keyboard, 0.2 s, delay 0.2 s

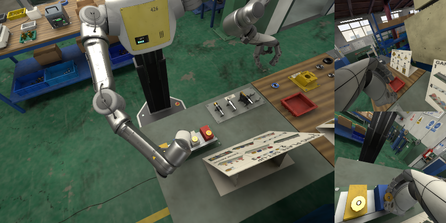R 0 774 302, -1 100 -1, 26 1 97, 21, tips 15 32 134, 26 69 135, 7 68 135, -11 46 60. L 390 520 563, 25 93 -28, -97 24 -7, 33, tips 15 -26 134, 26 -75 135, 7 -75 135, -11 -43 71. Base. Camera 880, -7 84 54, 100 9 0

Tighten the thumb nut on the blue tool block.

R> e3 x13 thumb 0 -11 3 index 1 8 2 middle 0 5 2
